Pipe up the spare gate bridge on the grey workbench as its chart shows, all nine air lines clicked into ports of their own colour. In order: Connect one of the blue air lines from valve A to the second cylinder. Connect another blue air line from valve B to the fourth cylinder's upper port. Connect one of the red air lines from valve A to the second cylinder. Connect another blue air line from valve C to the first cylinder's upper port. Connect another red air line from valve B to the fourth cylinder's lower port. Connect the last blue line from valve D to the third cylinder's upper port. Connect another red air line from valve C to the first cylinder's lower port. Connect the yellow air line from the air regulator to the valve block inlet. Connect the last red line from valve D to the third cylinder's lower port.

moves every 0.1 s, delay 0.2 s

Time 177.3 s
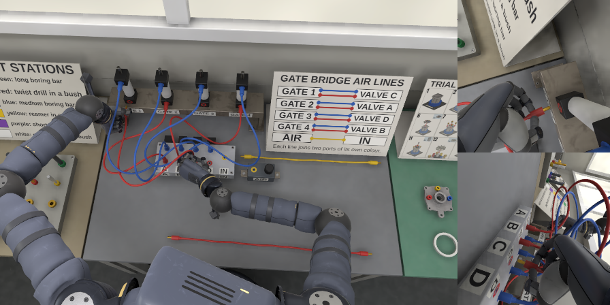C567 R469779367505543590400495508001t518535606i519557608m506545563r490543556l478542551e567747301 L416770399565565539570428503001t519464605i519442607m506455563r490457556l478458551e374695310

Rm500500499 Li497508495
Lt502492496i501508496m500500501r500501500
Rt501510495m500500501l501500501
hold
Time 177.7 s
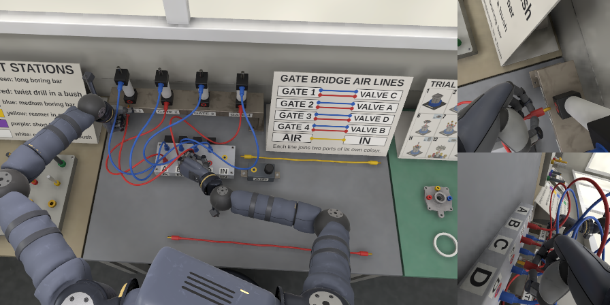C567 R469780368505542590400494508002t518535606i519557608m506546561r490544555l478542550e567747301 L416770400565565539570428503002t518465606i518442607m506455562r490456555l478457550e375696310

hold
hold
hold
hold
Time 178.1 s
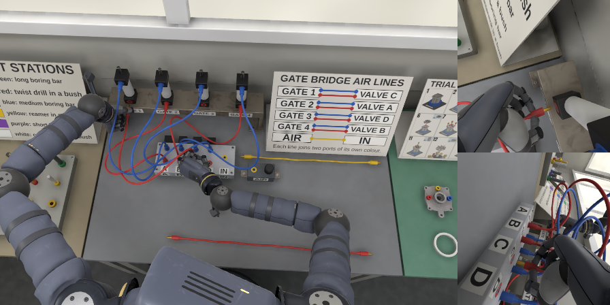C567 R469780368505542590400494508002t518535606i519557608m506546562r490544555l478542551e567747301 L416770400565565539570428503002t519465606i519442607m506455563r490457555l478457550e375696310

hold
hold
Rr500499501
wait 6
R500502498 L501499502500500501500
R499505497 L502498505
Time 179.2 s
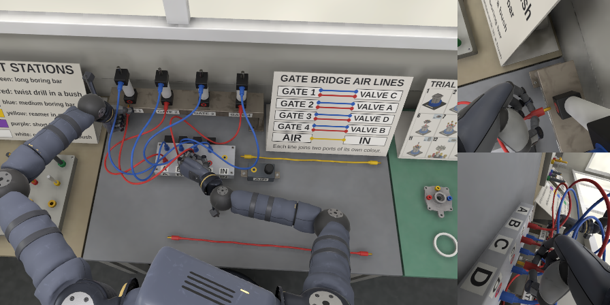C567 R469780368505542590400494508002t518535606i519557608m506546562r490543556l478542551e567747301 L416770400565565539570428503002t519465606i519442607m506455563r490457555l478457550e375696310

R499506498 L502498506
R500505500 L501499505
R500504500 L501500504
R500504500 L501500504
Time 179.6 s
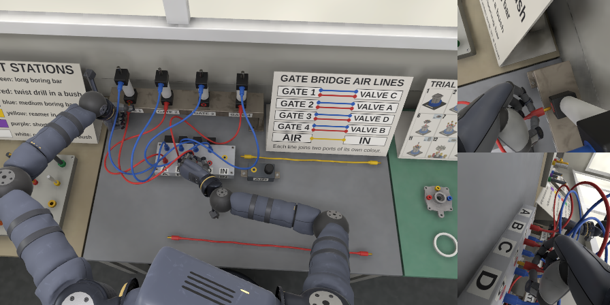C567 R469782367505543590400494508002t518535606i519557608m506546562r490543556l478542551e567748300 L416770402565565539570429503002t519465606i519442607m506455563r490457555l478457550e376696312

R500503500 L500500504
R500503500 L500500503
Li501509495l500501501
Rt502512494i502488494 Lt502489495i502511493
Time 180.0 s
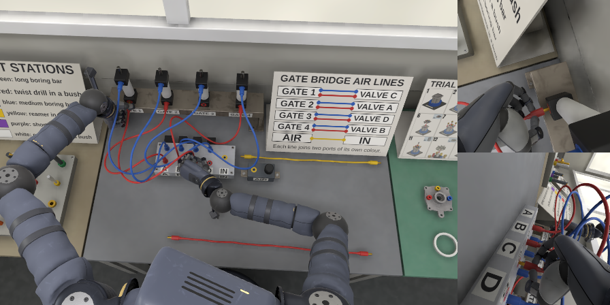C567 R469783367505542590400494508002t517535606i519557608m506546562r490543556l478542551e566749299 L416770403565565539570429503002t519465606i519442607m506455563r490457555l478457550e377696313

R501502500t502514492i502487492 Lt502487494i502513492
Rt502516491i501485490 Lt502485493i502514491
Rt502518489i499483488 L501499502t502484491i501517488l501500500
R501501500t504520488i503481487 Lt503482489i501519486
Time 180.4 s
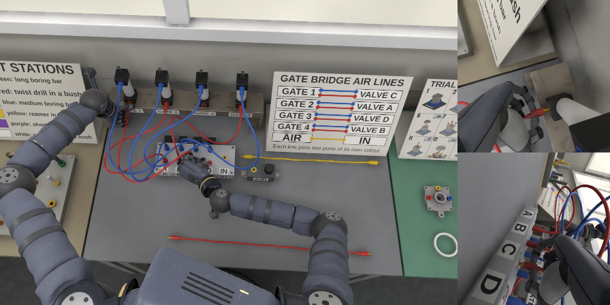C567 R469783367504542590400494508002t517535606i521557609m506546562r490543556l478542551e566749299 L416770403565566539570429503002t519465606i522442608m506455563r490457555l478458551e378696313

Rt503516491i503485491r500501499 Li502518487
Rt503511494i502489494m500500499l500500499 Lt503484491i503516490
Rt502510495i502490495 Lt503483490i504517489
Lt503482489i504518488
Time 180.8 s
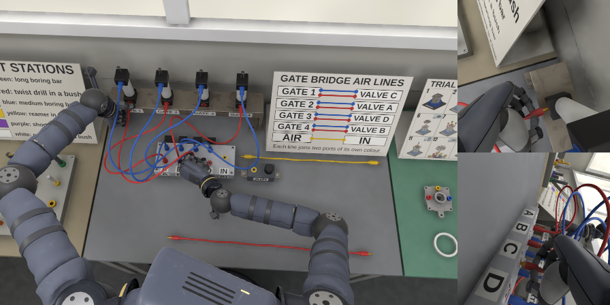C567 R469784367505542590400494508001t516535606i518557608m506546562r490543556l478542551e566749299 L417770403565565539570429503001t519464606i519442607m506455563r490457555l478458551e378696313

Rm500500501 Li504517488
R501504500 L499500504
R501508500 L498499508
R501510500t503512494i502488493l500500501 L498498510
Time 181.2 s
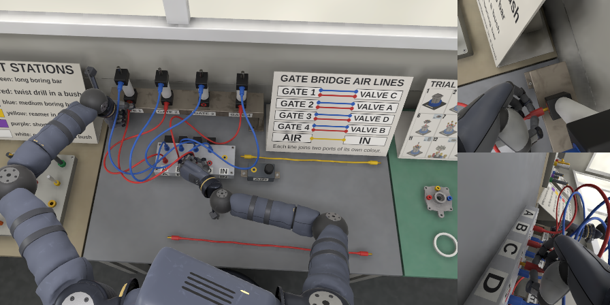C567 R469784367505542590400494508002t516535606i519557608m506546562r490544555l478542550e566749299 L417770404565565539570429503001t518464605i518442607m506455563r490457555l478458551e378696313

R502511500t504514493i503486492 L500498510
R503511500t504516491i504485490 L500497511501500500500
R503511500t504518490i504483489 L501497511
R503512501t504520488i504481487 L502497512
